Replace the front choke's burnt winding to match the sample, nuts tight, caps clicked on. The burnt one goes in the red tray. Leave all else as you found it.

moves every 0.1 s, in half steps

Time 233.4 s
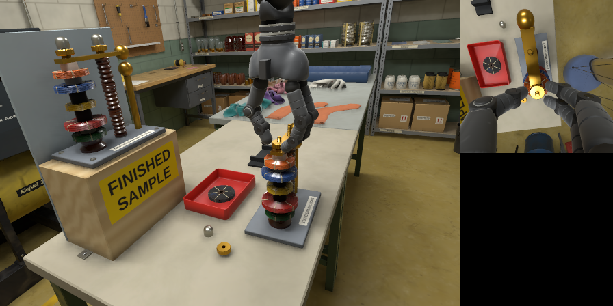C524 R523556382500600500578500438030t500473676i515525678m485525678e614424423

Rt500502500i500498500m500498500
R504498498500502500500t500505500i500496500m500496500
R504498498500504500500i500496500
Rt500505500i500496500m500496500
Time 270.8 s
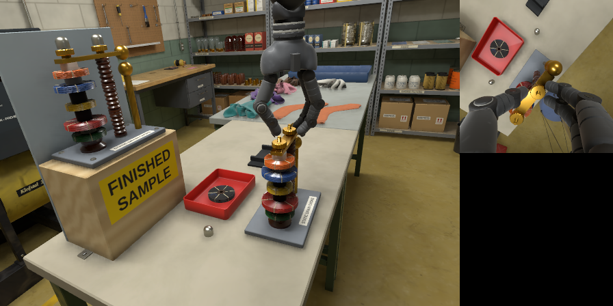C524 R531556398500600500598500521030t500473677i515526678m485525678e624412416

R504498496500402500500
R502496496500402500500e491482485
R502496496500402498500
R504496496500404498500
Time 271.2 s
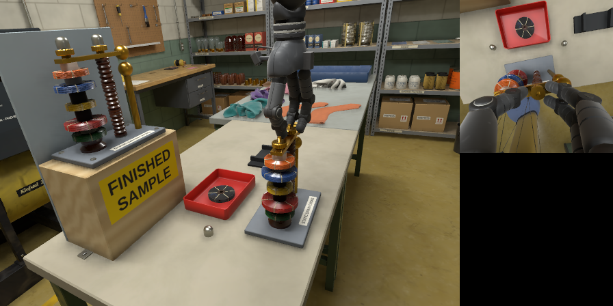C524 R531556398500600500558499582030t500473677i515526678m485525678e622408412

R504496498500402500500
R504496500498402500500
R504496500498404500500
R502496498500412500500e505512512
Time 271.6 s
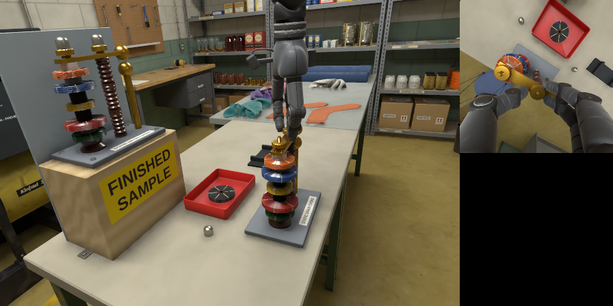C524 R531556398500600500487500599030t500473677i515526678m485525678e622404408

R502496496500428500500e507524522
R504498498500456500500
R502498498500484500500
hold
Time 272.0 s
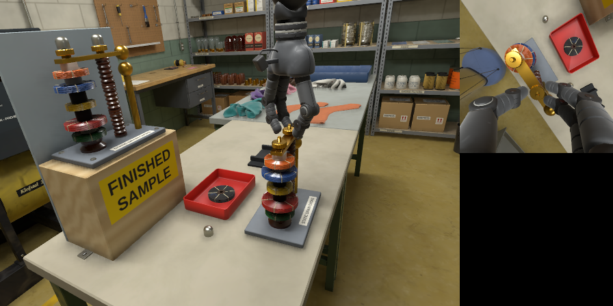C524 R532556398500600500454500589030t500473677i515526678m485525678e623407410

hold
R502496498500502500500t500503500i500498500m500497500
R504496500500504500500t500505500i500495500m500494500
Rt500505500
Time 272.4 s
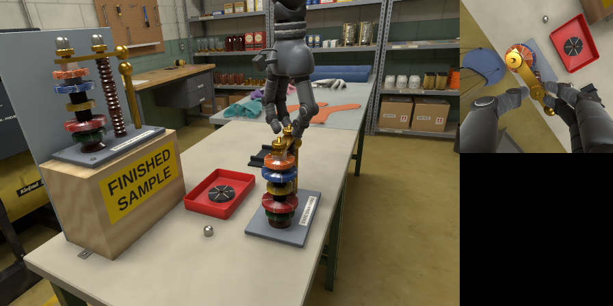C524 R532556398500600500455500589026t500475677i515524678m485523678e623407410

R502496498502506500500t500505500i500495500m500494500
R502496498502514500500t500500499i500495500m500499500
R502496498500526500500t500500499i500495500
R500498498500548502500t500505498i500499499m500496498
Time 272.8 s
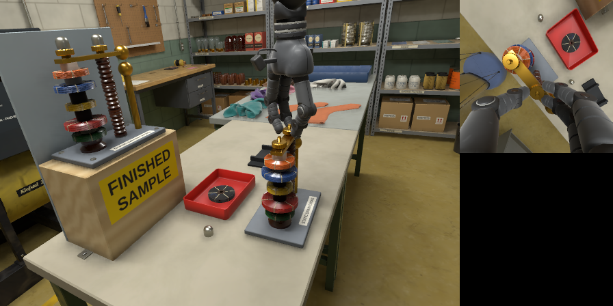C524 R532556398500600500465500594022t500476677i515519678m485521679e623407411

R502498496500570502500t500511497i500496498m500491497
R502496496500586500500t500516495i500493497m500487496
R500496498500592500500t500515495i500491497m500487496
R500496498500596500500
